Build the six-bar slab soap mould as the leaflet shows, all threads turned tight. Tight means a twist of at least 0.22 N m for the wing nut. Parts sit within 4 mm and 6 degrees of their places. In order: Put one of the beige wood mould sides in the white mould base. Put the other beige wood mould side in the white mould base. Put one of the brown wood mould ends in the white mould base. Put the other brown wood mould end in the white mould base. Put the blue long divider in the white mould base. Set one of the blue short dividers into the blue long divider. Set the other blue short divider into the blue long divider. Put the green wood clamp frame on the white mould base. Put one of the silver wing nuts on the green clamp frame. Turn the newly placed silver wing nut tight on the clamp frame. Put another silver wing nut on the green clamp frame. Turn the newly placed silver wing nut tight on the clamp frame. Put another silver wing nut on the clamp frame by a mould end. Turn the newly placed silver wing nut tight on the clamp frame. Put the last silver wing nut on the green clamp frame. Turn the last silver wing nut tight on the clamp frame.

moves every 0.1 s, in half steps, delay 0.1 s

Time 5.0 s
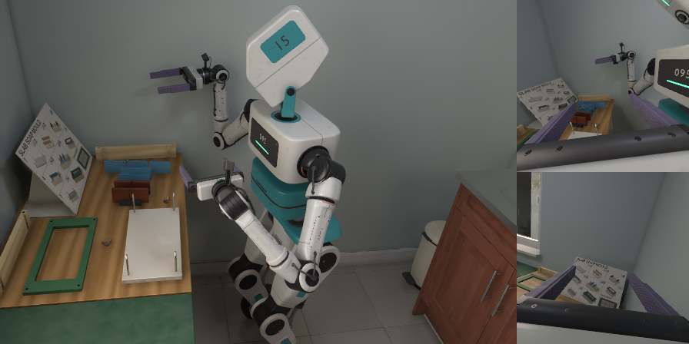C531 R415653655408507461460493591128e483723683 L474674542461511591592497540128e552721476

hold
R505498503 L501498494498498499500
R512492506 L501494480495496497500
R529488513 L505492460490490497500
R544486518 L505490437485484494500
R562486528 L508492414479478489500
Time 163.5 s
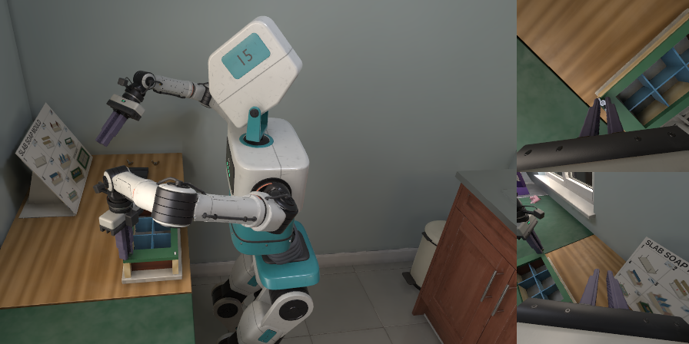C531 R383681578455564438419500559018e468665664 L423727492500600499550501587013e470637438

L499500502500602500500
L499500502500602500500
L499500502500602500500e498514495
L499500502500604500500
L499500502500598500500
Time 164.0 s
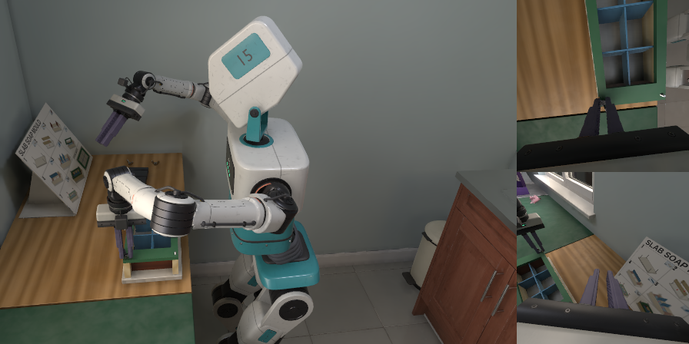C531 R384681578455564438419500559018e468665664 L423727492499600500599501511014e469642436

L499500502500562500500
L499500502500524500500
hold
hold
L500500500500504500530
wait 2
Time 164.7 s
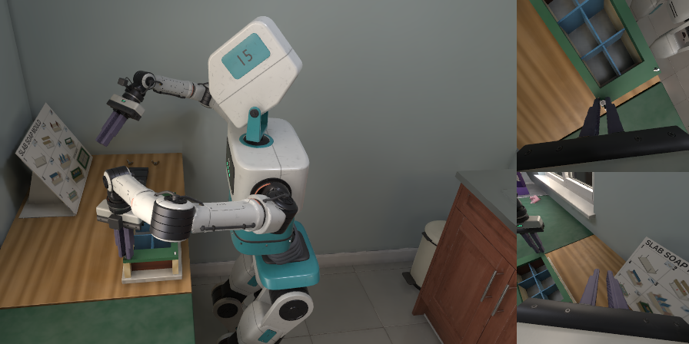C531 R383681578455564438419500559018e468665664 L423727492500600500597500476014e469644435

hold
hold
hold
hold
hold
L500494500
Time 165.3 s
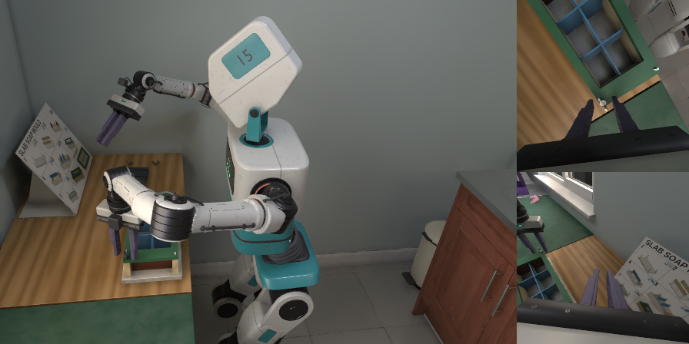C531 R383681578455564438419500559018e468665664 L423727493499600500597500474044e469644435

L500488500
L500478500
L502472501
L502468501
L500470500
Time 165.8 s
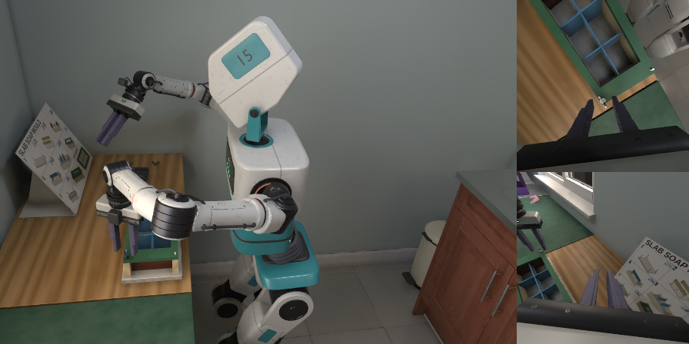C531 R383681578455564438419500559018e468665664 L423722493499600500597501474044e469643435

L500476500
L502482501
L500490500
Le501492503
hold
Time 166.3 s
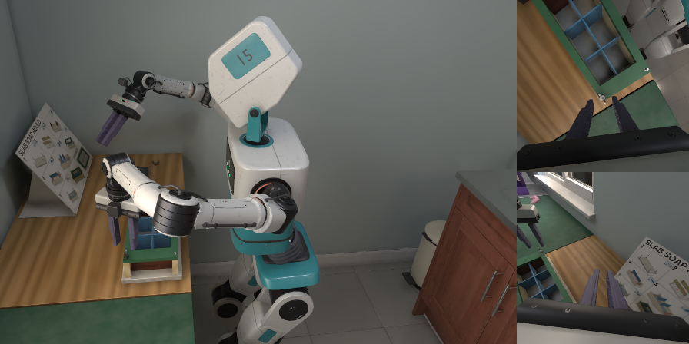C531 R384681578455564438419500559018e468665664 L423717493499600500597501474044e470640435

hold
R500500500 L500500500
R500490500e500490500 L500490500e500490500
R500472500e500472500 L500474500e500472500
R500458500e500460500 L500458500e500458500
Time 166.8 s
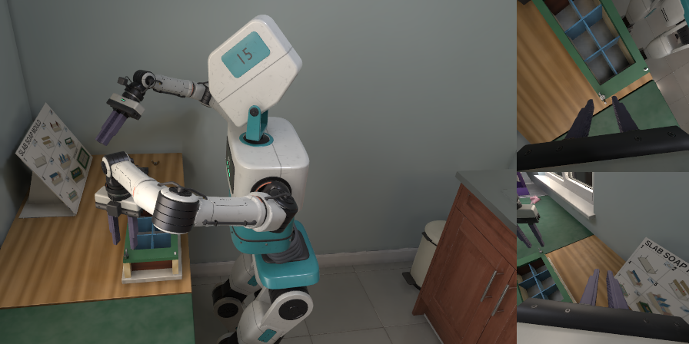C531 R383679578455564438419500559018e468665664 L423715493500600500597500474044e471639435

R500452500e498454499 L502452501e501454498
R500456500e500454500 L500456500e500456500
R500466500e502460501 L500466500e500462500
R500482500e502478501 L500482500e500478500
hold
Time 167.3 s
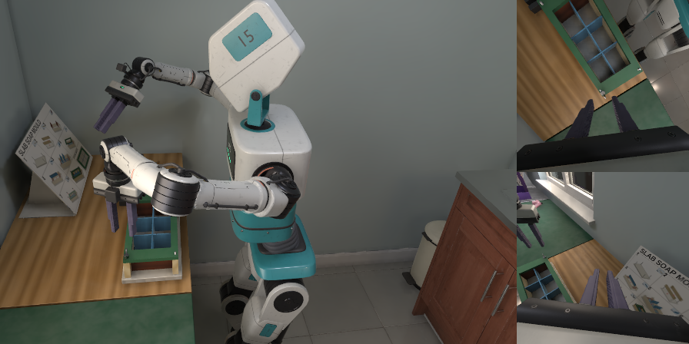C531 R383669578455564438419500559018e468653664 L423704493499600500597501474044e471627435

R500500500
hold
hold
R495490502503504499534 L501488498504498500500
R488480505505510496500 L503478495510494498500
R494476511509520491500 L505466487515488497500
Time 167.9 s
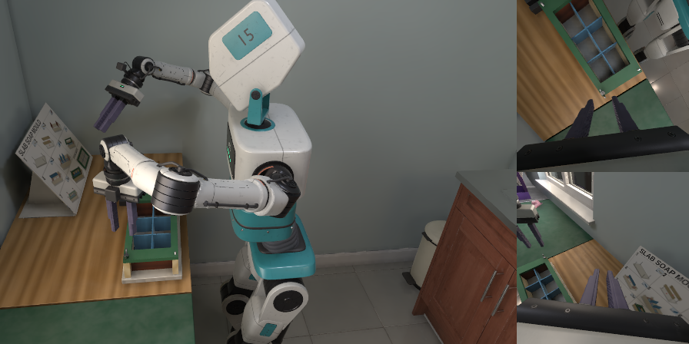C531 R383667578454565439420500560018e468652663 L423703493499600501597501475044e471626434

R507482517513528489500 L506454480522482496500
R527498523515536485500 L510442472531476496500
R543518529516542481500 L513438462536472496500
R560544531516544477500 L515446449539470498500
R574568531515544476500 L514454442541470499500
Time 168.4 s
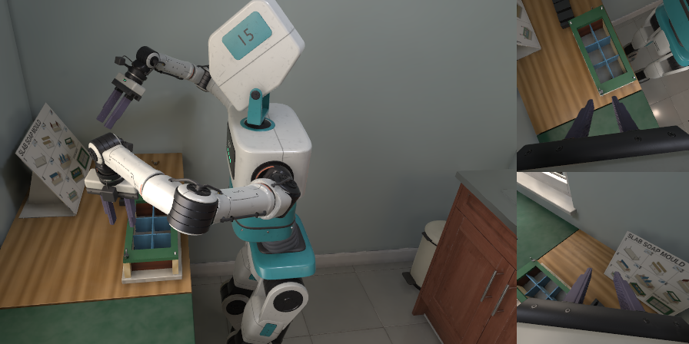C531 R387665583449576461440501580052e465647662 L426690486500597525600502493044e483629421

R577584526513544475500 L513462435540470501500
R574592522509544473500 L513470430538470504500
R569598520508544472500 L513482428539470507500
R567600519506544471500 L512492429537470508500
R564600515504544471500e489510494 L509498435532474508500
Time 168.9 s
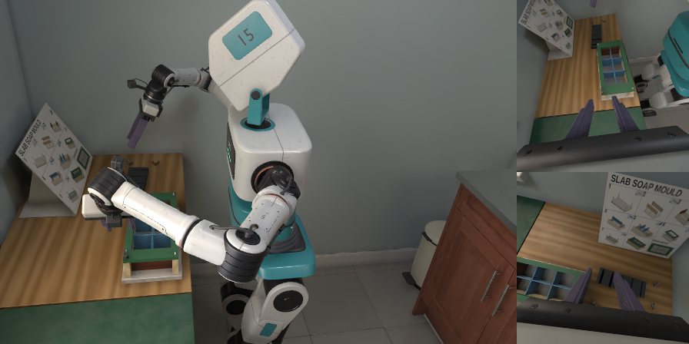C531 R407688591458590489478501597052e467649663 L429680468485581557597502523044e509642405

R563602512501544471500 L507500447528480508500
R560602511499544472500 L504504462520486506500
R556602509497542471500 L504506475512490504500
R551598506495540475500 L501504489
R545592505494538477500
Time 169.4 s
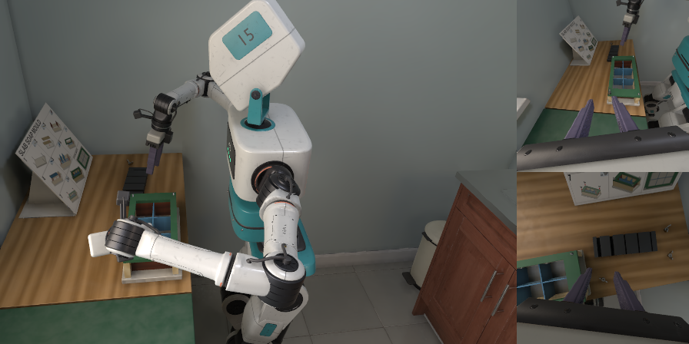C531 R424716594482598503519501598052e465654662 L431681455469564570592501540044e526651401

R537576503494532481500
R529560501494526486500 L500500500
R520540501496518491500
R511524501497510494500
R504512500
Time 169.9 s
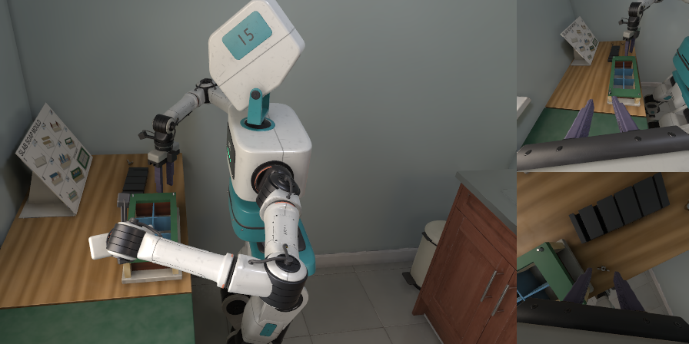C531 R433734595498600501545500590052e466660662 L431681455469564570592500540044e526651401

hold
hold
R500498500
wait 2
R500510500500502500500
R500522500e498502499
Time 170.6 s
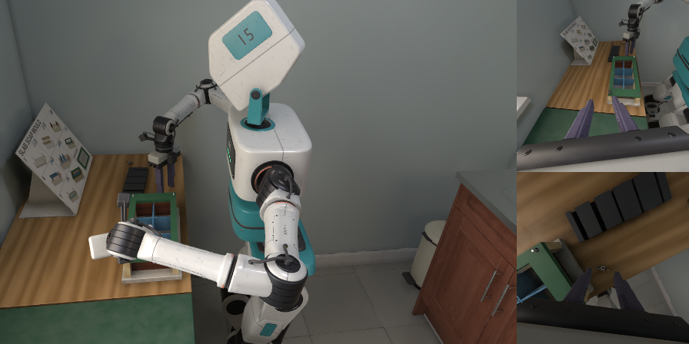C531 R434736595500600500547500588052e466661662 L431681455469564570592501540044e526651401

R500536500e496502498
R499542502
R500542500500502500500
R500536500
R500524500
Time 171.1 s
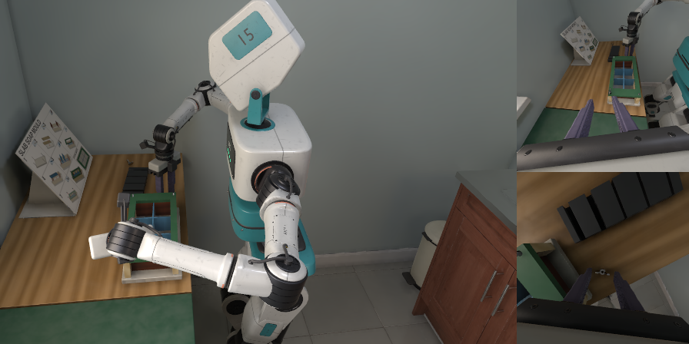C531 R434744595500600500548500588052e465663662 L431681455469564570592501540044e526651401

R500514500
R500506500
R500502500
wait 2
R500500500500500500460
R500500500500500500460
R500500500500500500460
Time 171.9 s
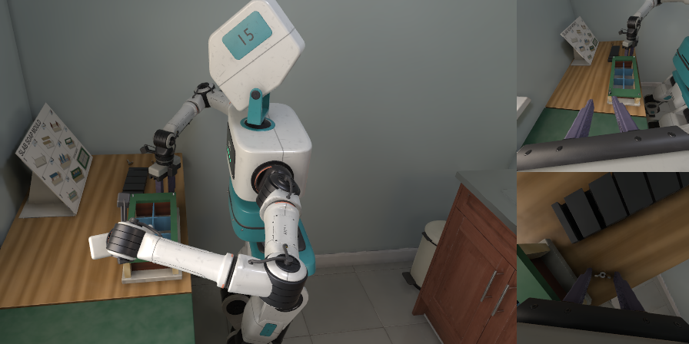C531 R434749595500600500549500587052e465664661 L431681455469564570592501540044e526651401

hold
R500500500500500500460
R500500500500500500490
R500496500500500500490
R500490500500500500490
R500476500
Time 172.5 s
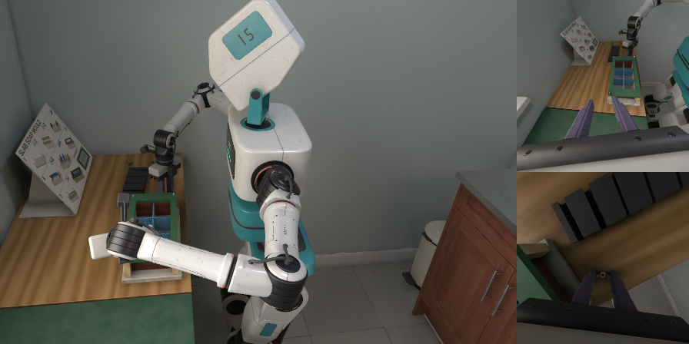C531 R434749595500600500549500587035e465664661 L431681455469564570592501540044e526651401

R500460500
R501442498500498500500
R501424494
R504418484501494498500
R508420468501488498500
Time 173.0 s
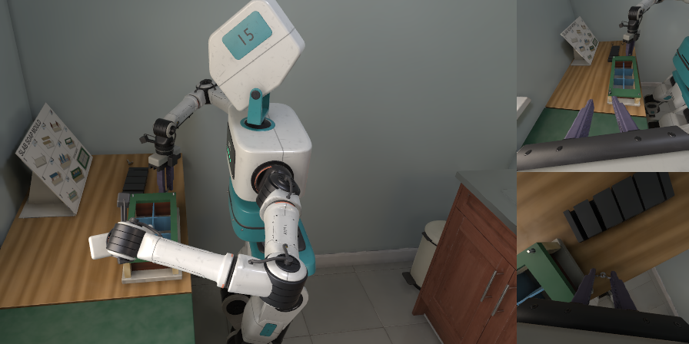C531 R434736594499600500548501588035e466660662 L431681455469564570592501540044e526651401

R514428447501482498500
R519442429501476498500e442476452 Le500500500
R522456414500472500500e433478438
R522466405500470500500e428484425
R524474402498468499500e432486418
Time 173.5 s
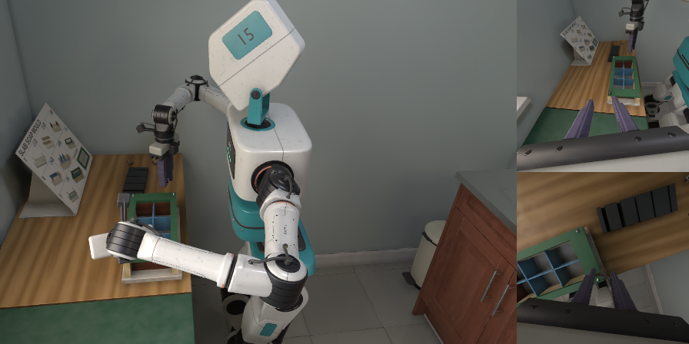C531 R438718579500600500531500595035e453654652 L431681455469564570592500540044e526651401

R525480400498468499500e438484407
R525484398498470499500
R525488398498470499500
R524490397497470501500
R525494398497470501500
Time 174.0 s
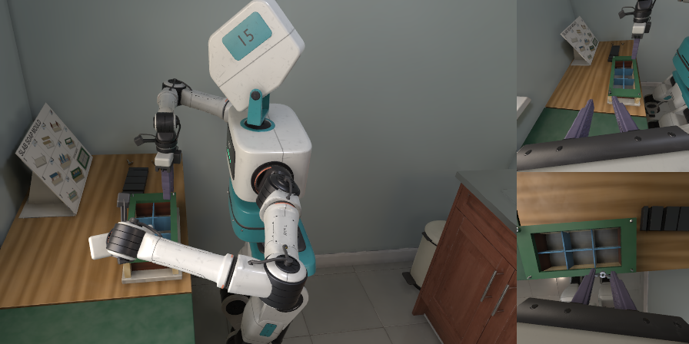C531 R444713551500600501501499600035e437651626 L431681455469564570592501540044e526651401

R526496397498470499500
R525498396500468500500
R524502397499468502500
R525504398497470501500
R524508402497472501500
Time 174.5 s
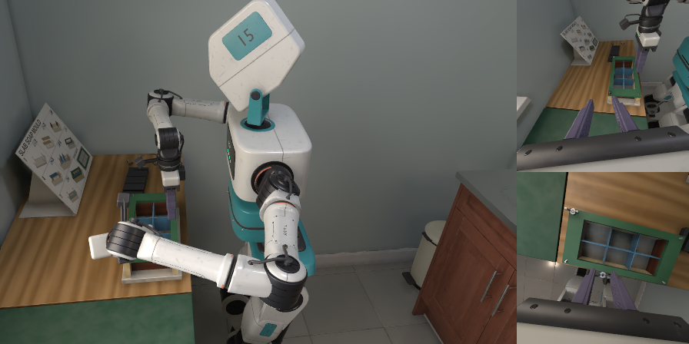C531 R451712523500600501472499596035e432650595 L431681455469565570592501540044e526651401

R522514410498472499500
R516518425498476499500
R511522443497484501500
R507522465497490501500
R504518484
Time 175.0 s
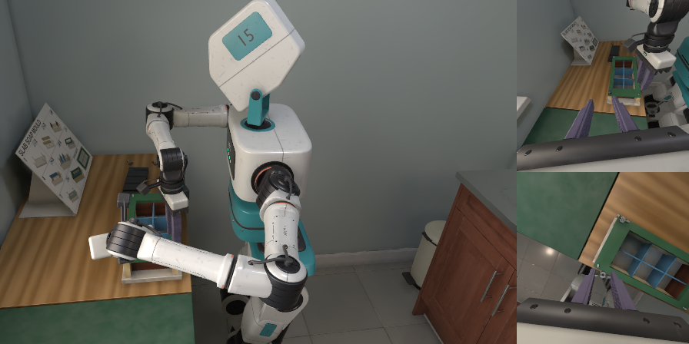C531 R457716501500600501451499587035e436651573 L431681455469564570592501540044e526651401

R500512496
R500508500
R500504500500498500500
R500502500
R500500500500500500500
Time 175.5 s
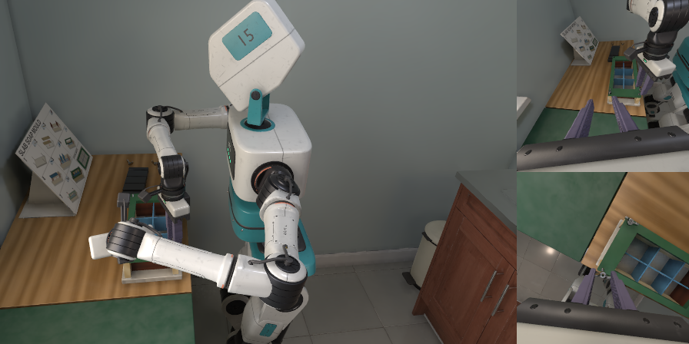C531 R457719499500600500449500586035e436653571 L431681455469564570592501540044e526651401

hold
hold
R500502500
R500508500500502500500
R500512500500504500500
R500512500500506500500
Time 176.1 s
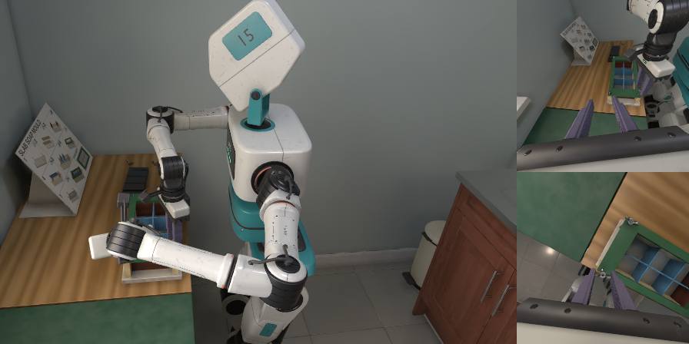C531 R457720499500600500450500586035e436653571 L431681455469564570592501540044e526651401

R502510501
R502510501499502502500
R500512500
R498512499
R500512500
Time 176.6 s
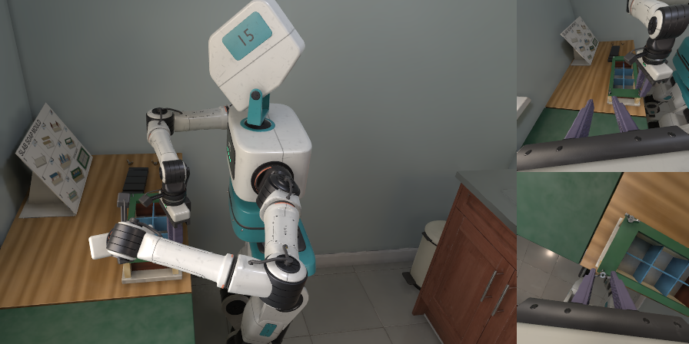C531 R458723499499600500452500588035e436655571 L431681455469564570592501540044e526651401

R500510500
R500510500
R500512500
R500512500
R500500500
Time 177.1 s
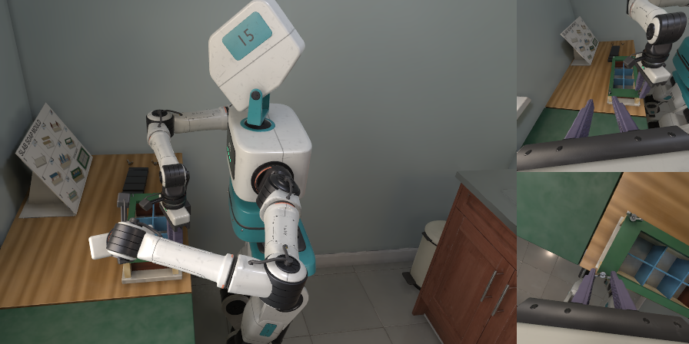C531 R458726499500600500452500588035e436656571 L431681455469564570592501540044e526651401

hold
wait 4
R499500502500508500500
R499500502500542500500
R500500500502578501500
R500502500500598500500
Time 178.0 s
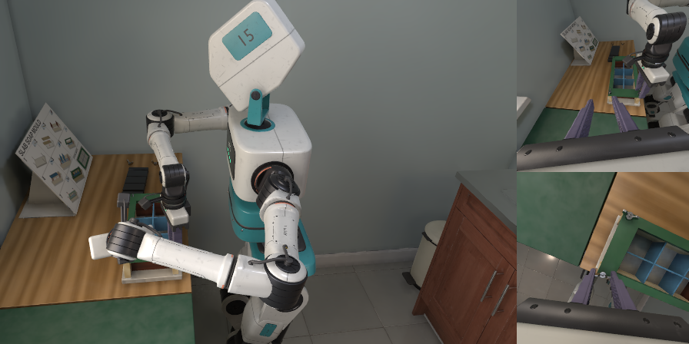C531 R458726499500600499458500591035e436656571 L431681455469564570592501540044e526651401

R500500500500604500500
R500500500501602498500
R500500500500592500500
R498500499500566500500
R498500499500540500513
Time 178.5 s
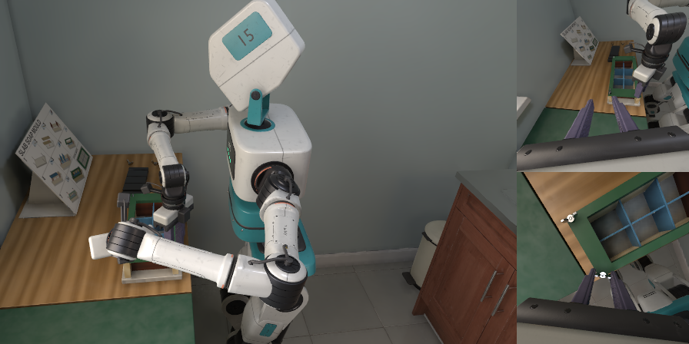C531 R458726499500600500552500585035e436656571 L431681455469564570592501540044e526651401

R498500499500518500500
hold
hold
hold
hold
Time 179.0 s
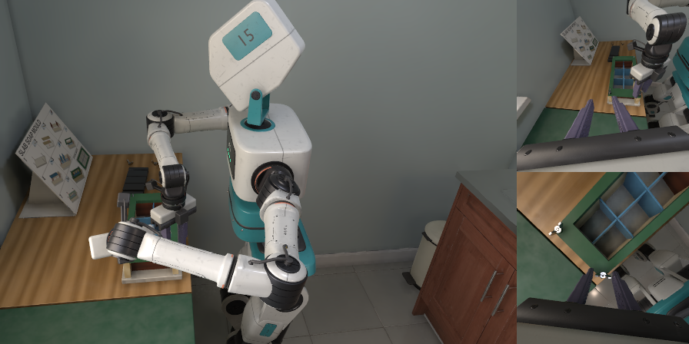C531 R458726499500600500567500574048e436656571 L431681455469564570592501540044e526651401

R503500499
R516500490500492500500
R527500482500484500500
R530500498501480498500
R522500518501478498500
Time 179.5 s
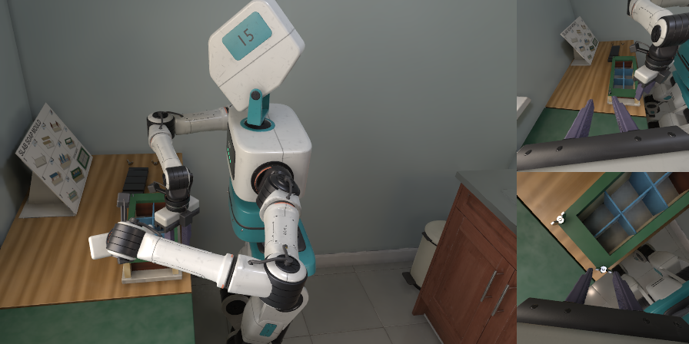C531 R461726497500600500561500579048e437656568 L431681455469564570592501540044e526651401

R500500522500478500500
R476500517500480500500
R465500516500480500500
R461500518500480500500
R466500523500480500500
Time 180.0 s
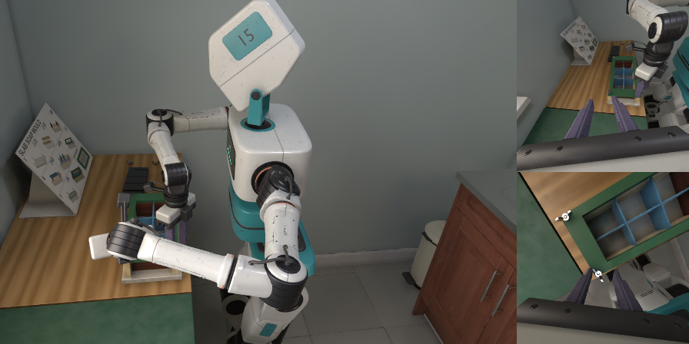C531 R459726501500600500545500589048e436656572 L431681455469564570592501540044e526651401

R476500526500480500500
R489500530500480500500
R499500533500480500500
R509500530502480501500
R520500522502480501500
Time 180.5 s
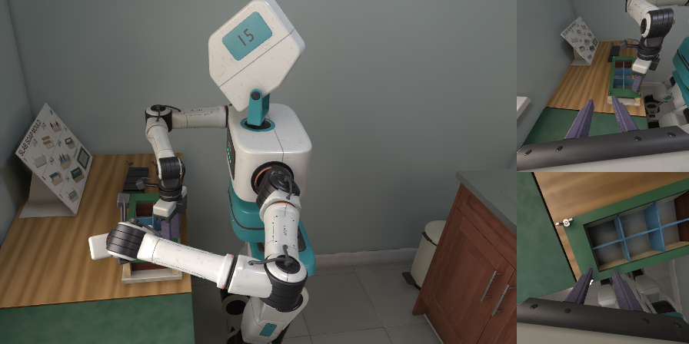C531 R454726509500600500526500597049e433656581 L431681455469564570592500540044e526651401

R527500509502480501500
R530500499501480498500
R532500494501478498500
R533500492501478498500
R523500482500478500500
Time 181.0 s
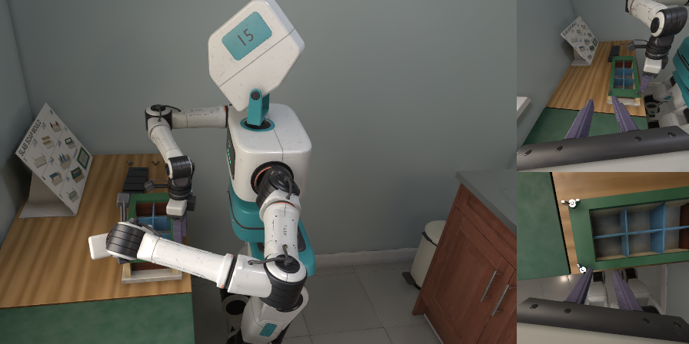C531 R461726510500600501506499600048e433656580 L431681455469564570592500540044e526651401

R509500473498480499500
R500500466498480499500
R492500467500478500500
R481500472500478500500
R467500481498480499500
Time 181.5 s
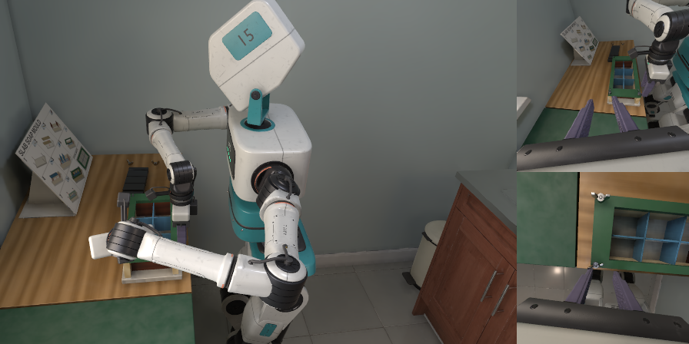C531 R462726504500600501486499599048e435656574 L431681455469564570592501540044e526651401

R459500488498480499500
R455500490500480500500
R459500497500480500500
R467500508500480500500
R472500519499480502500
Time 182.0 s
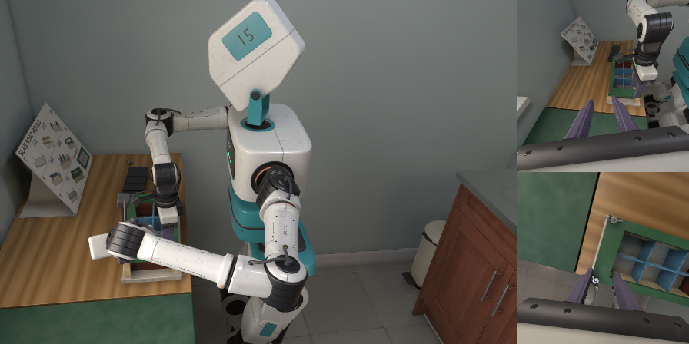C531 R452726501501600501467499595048e435656574 L431681455469564570592501540044e526651401

R480500526499480502500
R492500529500480500500
R503500529500480500500
R517500524500480500500
R524500519502480501500
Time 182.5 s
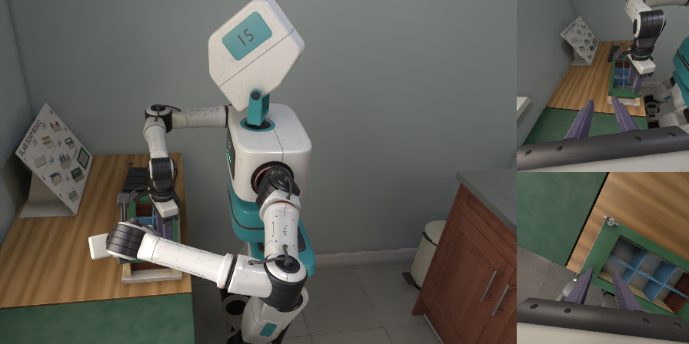C531 R449726508500600500450500587049e433656581 L431681455469564570592500540044e526651401

R528500516503480499500
R528502510501480498500
R526502498500478500500
R523500485500480500500
R515500488500488500500
